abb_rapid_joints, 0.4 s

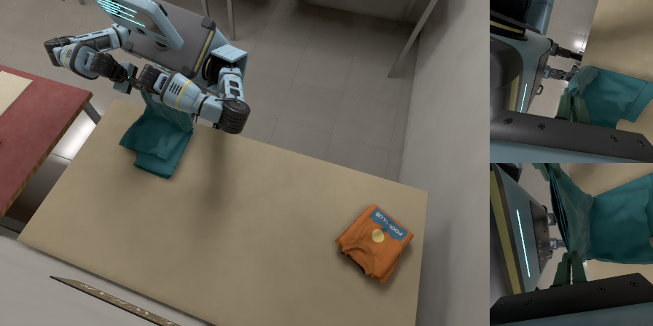R joints 137 20 -75 107 -44 94 -2, 309 -12 293, -42 14 -90, 90 18 -40, 5. L joints 145 41 -81 123 143 -96 11, 281 130 292, -39 -9 -92, 90 18 -40, 6. Torso joints 363. Base. Camera 801 807 1239, -38 -25 -89, -51 86 -3
T_ROB_R: MoveAbsJ [136.6,19.7,-75.1,107.0,-43.9,94.0,-2.4], vmax, fine, tool0;
T_ROB_R: g_MoveTo 5.3;
T_ROB_L: MoveAbsJ [145.0,40.7,-80.6,122.6,143.2,-95.8,10.8], vmax, fine, tool0;
T_ROB_L: g_MoveTo 5.8;
Set_torso [363.3];
Set_base [0.0,0.0,0.0];

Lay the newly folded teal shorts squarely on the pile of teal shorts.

T_ROB_R: MoveAbsJ [132.0,17.8,-78.1,100.2,-48.1,95.9,-8.4], vmax, fine, tool0;
T_ROB_R: g_MoveTo 0.0;
T_ROB_L: MoveAbsJ [139.5,41.5,-83.6,118.4,137.4,-97.2,4.9], vmax, fine, tool0;
T_ROB_L: g_MoveTo 4.3;
Set_base [-0.1,0.1,0.0];
